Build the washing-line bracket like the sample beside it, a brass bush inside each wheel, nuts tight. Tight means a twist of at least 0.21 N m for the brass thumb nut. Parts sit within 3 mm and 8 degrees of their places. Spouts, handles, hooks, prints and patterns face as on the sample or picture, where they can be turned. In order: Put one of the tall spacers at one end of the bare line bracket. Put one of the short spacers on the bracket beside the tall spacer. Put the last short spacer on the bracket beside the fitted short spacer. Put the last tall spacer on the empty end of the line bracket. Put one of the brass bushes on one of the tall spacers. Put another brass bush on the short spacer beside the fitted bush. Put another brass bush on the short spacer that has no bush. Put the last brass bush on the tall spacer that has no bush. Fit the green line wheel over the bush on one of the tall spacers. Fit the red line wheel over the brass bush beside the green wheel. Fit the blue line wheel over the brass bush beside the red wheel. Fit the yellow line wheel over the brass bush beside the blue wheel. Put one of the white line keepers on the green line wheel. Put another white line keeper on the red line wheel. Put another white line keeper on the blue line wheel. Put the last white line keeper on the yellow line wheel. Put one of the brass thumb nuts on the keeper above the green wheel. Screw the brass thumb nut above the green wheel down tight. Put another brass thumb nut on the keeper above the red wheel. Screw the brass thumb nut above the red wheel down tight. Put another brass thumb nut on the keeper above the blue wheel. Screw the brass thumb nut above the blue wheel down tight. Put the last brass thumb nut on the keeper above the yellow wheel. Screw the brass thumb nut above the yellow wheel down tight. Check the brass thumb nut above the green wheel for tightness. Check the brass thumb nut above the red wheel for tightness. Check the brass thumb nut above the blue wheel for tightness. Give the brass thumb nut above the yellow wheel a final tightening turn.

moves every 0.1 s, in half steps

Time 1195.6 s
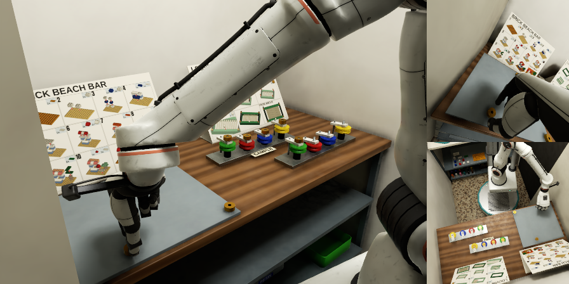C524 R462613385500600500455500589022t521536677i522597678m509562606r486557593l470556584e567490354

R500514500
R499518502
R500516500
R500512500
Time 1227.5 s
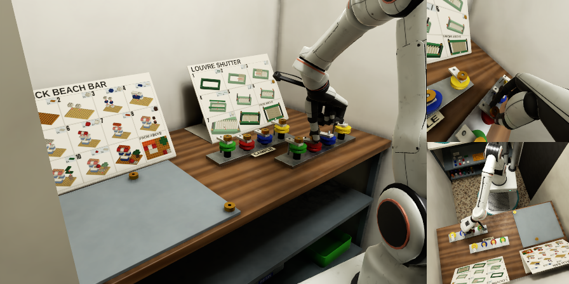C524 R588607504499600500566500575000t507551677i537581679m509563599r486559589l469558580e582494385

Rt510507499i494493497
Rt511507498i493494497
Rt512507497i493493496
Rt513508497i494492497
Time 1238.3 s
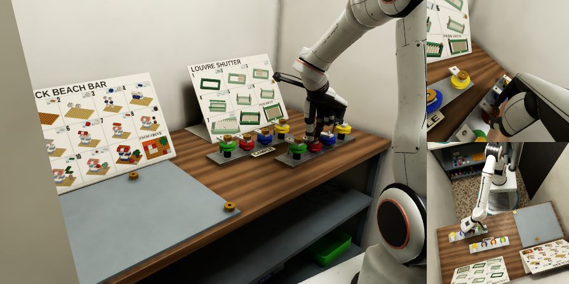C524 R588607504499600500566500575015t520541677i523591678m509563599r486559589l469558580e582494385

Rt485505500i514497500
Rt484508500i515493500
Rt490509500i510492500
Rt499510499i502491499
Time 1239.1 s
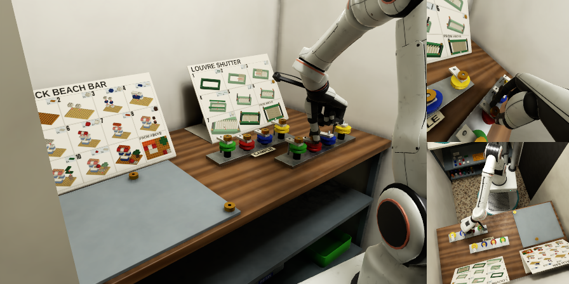C524 R588607504499600500566500575000t505552677i537580679m509563599r486559589l469558580e582494385

R501500498t511506499i495493497
Rt513506498i494494497
Rt514506498i493493497
Rt514508497i493492496
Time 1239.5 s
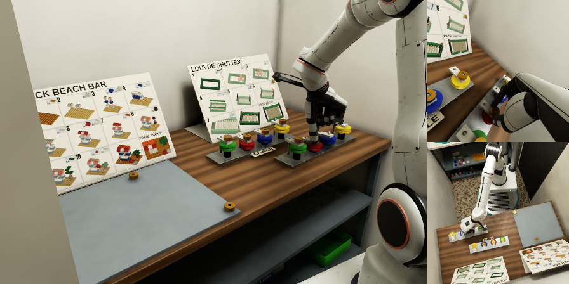C524 R588607505499600501566500575006t511547677i530585679m509563599r486559589l469558580e582494385

Rt513509497i493491496
Rt512511497i495490497
Rt510512497i497489497
Rt505500500i498501500
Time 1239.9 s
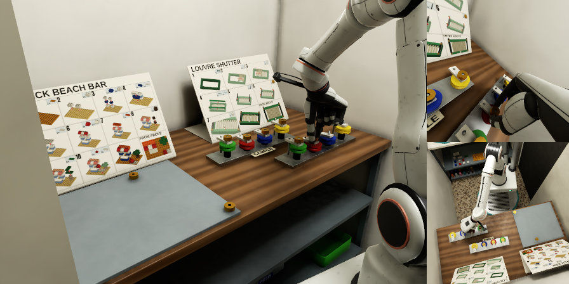C524 R588608504499600500566500575010t520544677i522588679m509563599r486559589l469558580e582494385

Rt502497499i499504499
Rt500497499i500504499
Rt495499500i506502500
Rt488502500i512498500
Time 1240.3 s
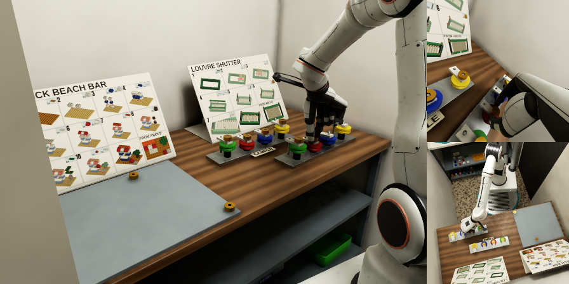C524 R588608504499600500566500575015t517541677i526591678m509563599r486559589l469558580e582494385

Rt484507500i516493500
Rt486509500i512491500
Rt495509500i505491500
Rt504510499i497490498
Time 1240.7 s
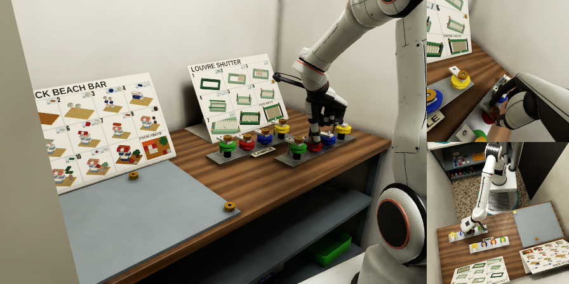C524 R588608504499600500566500575000t503550677i540581679m509563599r486559589l469558580e582494385

Rt509511499i494489497
Rt511508500i495492498
Rt510507500i495493498
Rt511507499i495493497
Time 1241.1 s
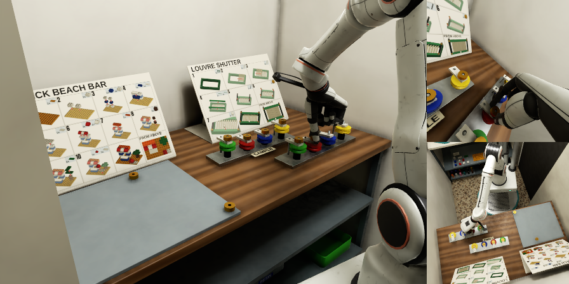C524 R588607504499600500566500575001t506550678i536581679m509563599r486559589l469558580e582494385

Rt511507498i494493497
Rt512507497i493493496
Rt512508497i493492496
Rt512509497i493491496
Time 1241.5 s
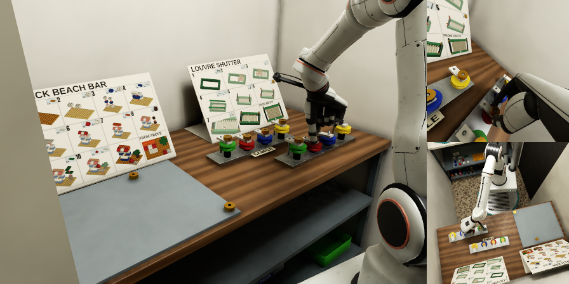C524 R588608504499600500566500575007t514546677i529585679m509563599r486559589l469558580e582494385

Rt511511497i495490497
Rt510511497i496490497
Rt504500500i497501500
Rt502497500i499503500
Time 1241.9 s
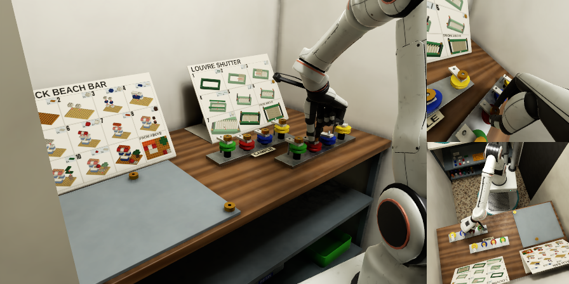C524 R588608504499600500566500575010t520544677i522588679m509563599r486559589l469558580e582494385

Rt501496499i500505500
Rt497497499i503503499
Rt490500500i509500500
Rt484505500i514495500
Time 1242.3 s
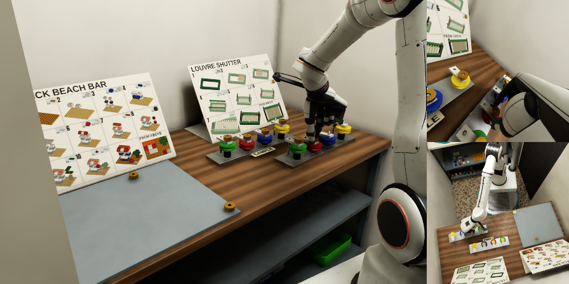C524 R588608505499600500566500575014t514541677i529590679m509563599r486559589l469558580e582494385

Rt484509500i514492500
Rt491509500i508492500
Rt501510500i501491499
Rt508511499i495489498
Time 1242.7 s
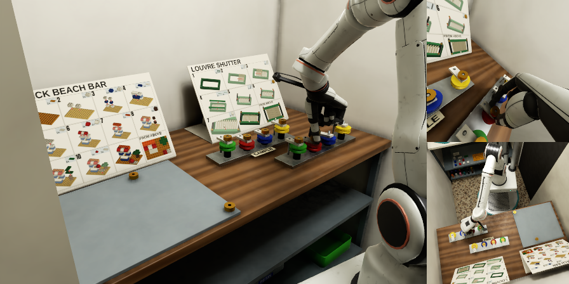C524 R588608504499600500566500575000t504552677i539580678m509563599r486559589l469558580e582494385

Rt509511498i494489497
Rt510506499i496493498
Ri495494497
Rt512505499i495494497
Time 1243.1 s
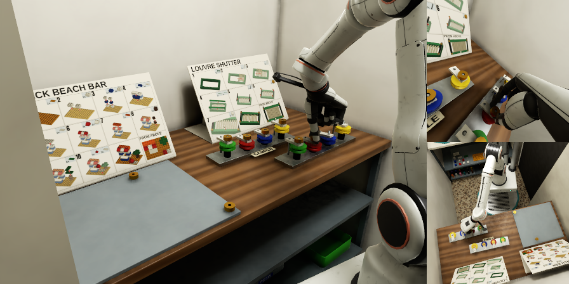C524 R588608505499600501566500575000t506551677i535581679m509563599r486559589l469558580e582494385

Rt512506498i494494497
Rt513507498i493493497
Rt513508498i493492497
Rt513510497i493491496
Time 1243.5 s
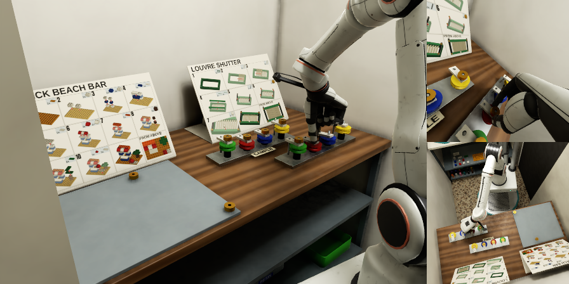C524 R588608505499600501566500575008t514545677i527586679m509563599r486559589l469558580e582494385

Rt512511497
Ri497490497
Rt503499499i498502500
Rt502496499i499504500
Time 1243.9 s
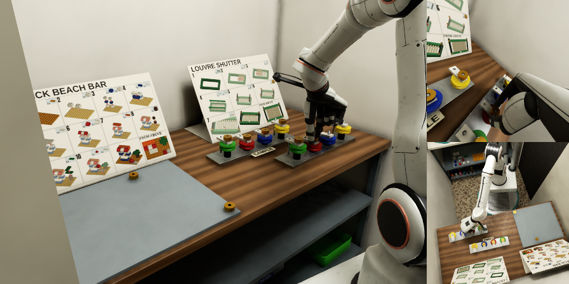C524 R588608504499600500566500575011t521543677i522588679m509563599r486559589l469558580e582494385

Rt499496500i501504500
Rt493499500i507502500
R501500498t486503500i513497500
Rt484508500i516493500
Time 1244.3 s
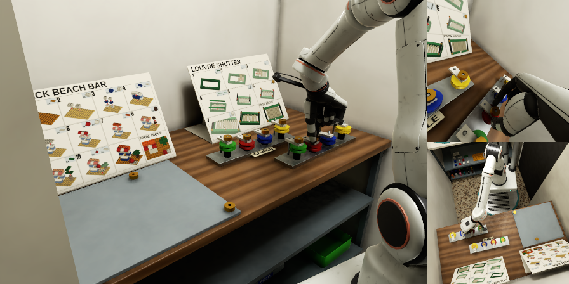C524 R588608504499600500566500575012t510543677i533589679m509563599r486559589l469558580e582494385

Rt488509500i511491500
Rt497510500i503491499
Rt505511499i496490498
Rt509511499i494489497
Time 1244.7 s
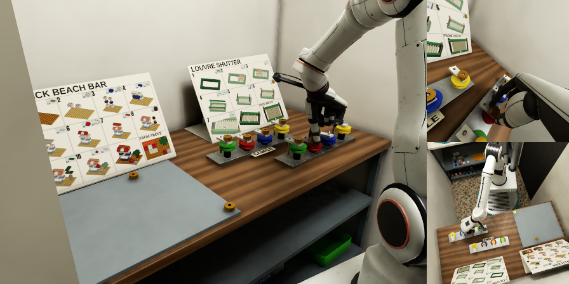C524 R588608504499600500566500575000t504552677i538580679m509563599r486559589l469558580e582494385

Rt510507499i495492497
Rt510506499i495493497
Rt511506499i495493497
Rt512506498i494494497
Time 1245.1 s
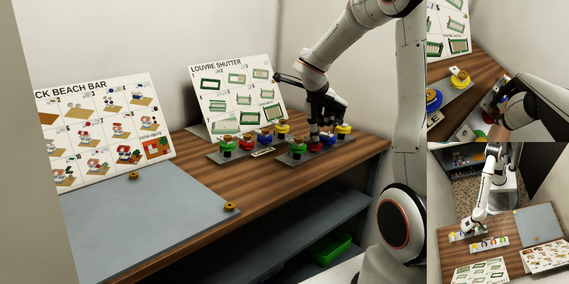C524 R588608505499600500566500575001t506550677i535582679m509563599r486559589l469558580e582494385

Rt513507498i493493497
Rt514508498i493493497
Rt513509497i493491496
Rt513511497i494490497
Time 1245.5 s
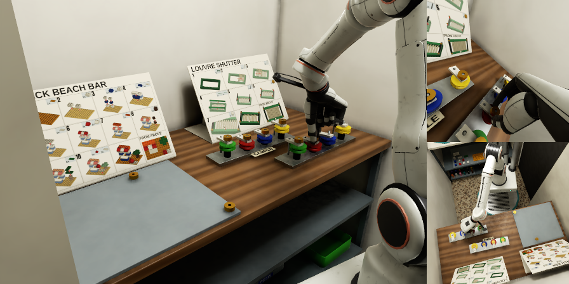C524 R588608504499600500566500575009t515545677i526587679m509563599r486559589l469558580e582494385

hold
Rt505500500i498500500
Rt501497499i499503499
Rt500496499i500504499
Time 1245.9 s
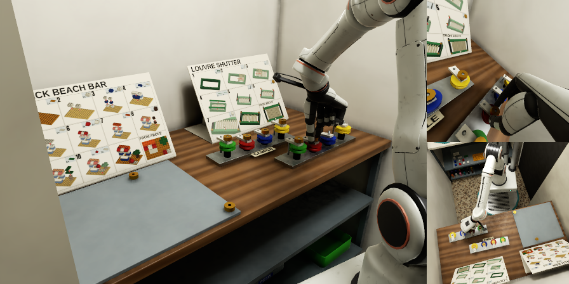C524 R588608504499600500566500575013t521542677i522589679m509563599r486559589l469558580e582494385

Rt496498499i504502499
Rt489502500i511499500
Rt484507500i515495500
Rt485509500i514492500
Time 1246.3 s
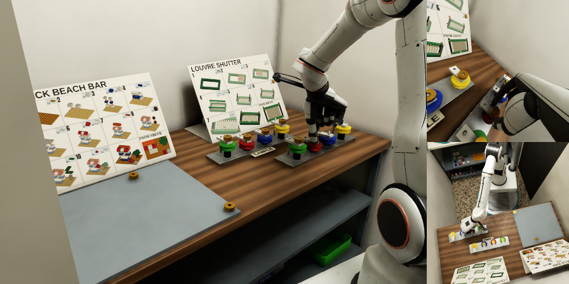C524 R588608504499600500566500575009t507545677i536588678m509563599r486559589l469558580e582494385

Rt493509500i506492500
Rt503510500i499490499
Rt508511499i494489498
Rt511507500
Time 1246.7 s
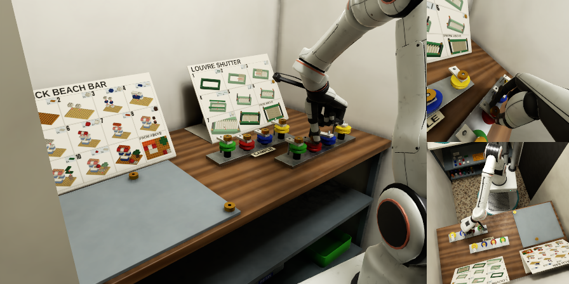C524 R588608504499600500566500575000t504552677i538580679m509563599r486559589l469558580e582494385

Ri495493498
Rt510506499
Rt511507498i495493497
Rt512507497i494493496
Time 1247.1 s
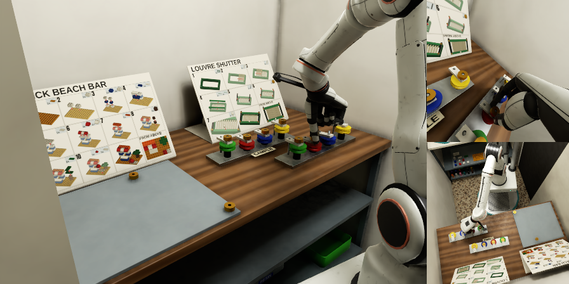C524 R588608504499600501566500575002t509549677i534582679m509563599r486559589l469558580e582494385

Rt513507497i493493496
Rt513508497i493492496
Rt512510497i494491497
Rt510511497i495490497
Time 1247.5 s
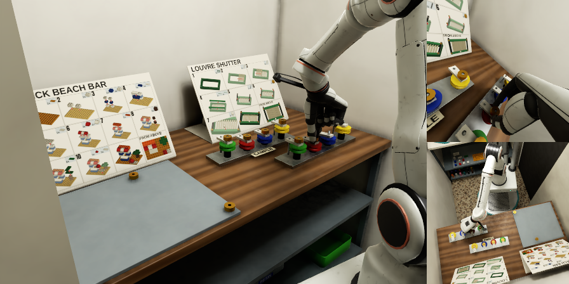C524 R588608504499600500566500575008t518545677i525586679m509563599r486559589l469558580e582494385

Rt505500500i496501500
Rt503498500i498503500
Rt501496500i499505500
Rt498497500i502503500
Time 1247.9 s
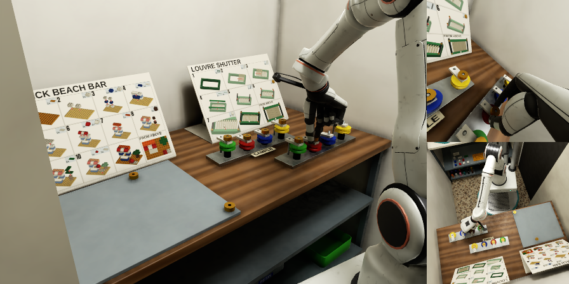C524 R588608505499600500566500575014t521542677i522590679m509563599r486559589l469558580e582494385

Rt491499500i508501500
Rt485504500i514496500
Rt484508500i515492500
Rt490509499i509492499
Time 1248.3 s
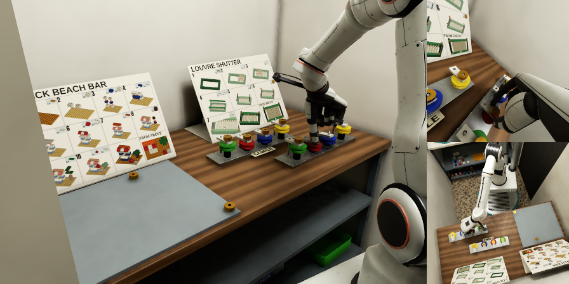C524 R588608504499600500566500575007t504546677i538585679m509563599r486559589l469558580e582494385

Rt499510499i501491499
Rt507511499i496490498
Rt509511499i494488497
Rt510507500i496493498
